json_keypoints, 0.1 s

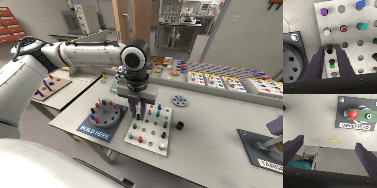R 334 -261 203, 0 0 -100, 0 -100 0, 128. L 360 128 36, 0 1 -100, 5 -100 -1, 27. Base. Head 21 43. Camera 147 30 383, 68 27 -68, 36 -93 0
{"right": {"points": [334.2, -261.5, 322.7, 334.2, -187.5, 202.7, 334.2, -335.5, 202.7]}, "left": {"points": [360.6, 127.4, 156.2, 361.7, 104.3, 36.0, 359.3, 151.7, 36.3]}, "base": [0.0, 0.0, 0.000], "head": [0.372, 0.751]}

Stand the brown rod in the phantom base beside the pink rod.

{"right": {"points": [334.3, -261.7, 322.8, 334.3, -187.6, 202.9, 334.3, -335.6, 202.8]}, "left": {"points": [360.6, 127.4, 155.9, 361.1, 115.0, 35.8, 359.8, 141.4, 36.0]}, "base": [-0.2, 0.0, 0.000]}
